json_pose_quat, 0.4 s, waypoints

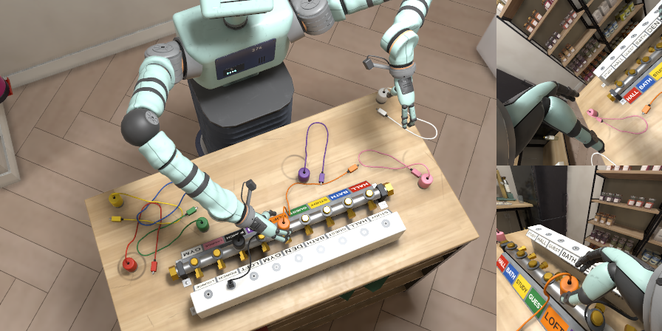R 573 -87 133, -16 59 -79, 97 25 -1, 53, tips 13 6 105, 20 72 105, 6 72 105. L 442 308 279, 0 0 -100, -100 0 0, 81, tips 13 10 103, 18 -89 104, 3 -90 105. Base. Camera 970 -275 1572, -38 11 -92, 37 93 -4
{"right": {"position": [0.573, -0.087, 0.133], "rotation": [0.256, -0.580, -0.748, -0.195], "gripper": 0.053, "thumb": [0.013, 0.006, 0.105], "index": [0.020, 0.072, 0.105], "middle": [0.006, 0.072, 0.105]}, "left": {"position": [0.442, 0.308, 0.279], "rotation": [0.002, 0.707, -0.707, 0.000], "gripper": 0.081, "thumb": [0.013, 0.010, 0.103], "index": [0.018, -0.089, 0.104], "middle": [0.003, -0.090, 0.105]}, "base": [0.000, 0.000, 0.000]}

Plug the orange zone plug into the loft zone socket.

{"right": {"position": [0.576, -0.098, 0.167], "rotation": [0.254, -0.581, -0.749, -0.193], "middle": [0.005, 0.072, 0.105]}, "left": {"position": [0.442, 0.309, 0.278], "rotation": [0.001, 0.707, -0.707, 0.001]}, "base": [0.001, 0.001, 0.000]}
